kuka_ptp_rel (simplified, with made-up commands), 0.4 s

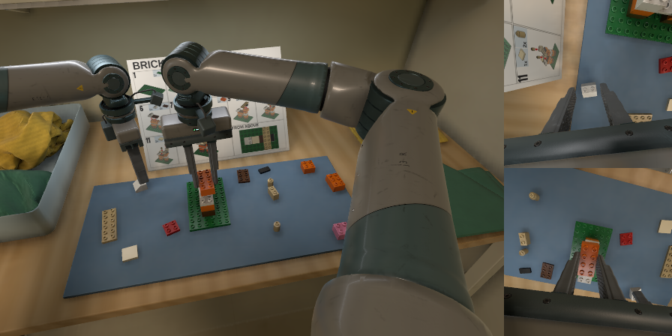R joints 91 31 -86 103 91 -94 63, 592 -122 111, 0 0 -100, -17 99 0, 31. L joints 94 16 -100 76 -84 82 -7, 692 51 58, 0 0 -100, -92 -39 0, 48. Torso joints 587. Camera 94 -183 585, 74 -7 -67, -10 -100 -1

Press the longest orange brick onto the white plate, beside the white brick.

R: PTP_REL {A1 -0.64, A2 -0.09, A3 -1.45, A4 0.11, A5 -0.89, A6 1.55, A7 0.98}
R: GRIP(20.5)
L: PTP_REL {A1 -0.12, A2 0.05, A3 -0.06, A4 0.06, A5 -0.10, A6 -0.14, A7 0.02}
SET_torso({t1 1.8})
